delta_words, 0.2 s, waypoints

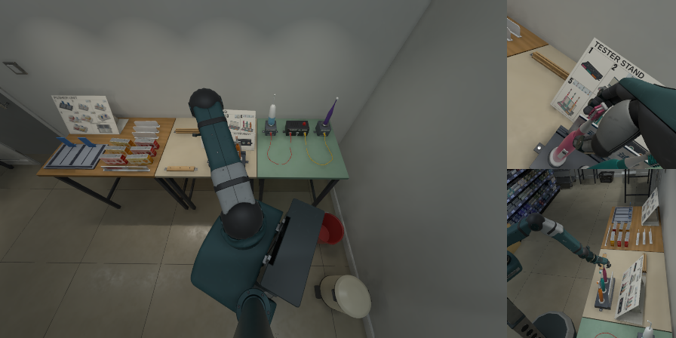R -284 814 740, -24 97 -1, -5 0 100, 36, tips 15 21 124, 24 72 126, 6 73 125. Base. Head -64 57. Camera 1055, 0 84 54, 100 0 0

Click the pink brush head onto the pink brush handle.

R right 0 tipaway 0 close 10t500505500i500494500m500496500 B500500500
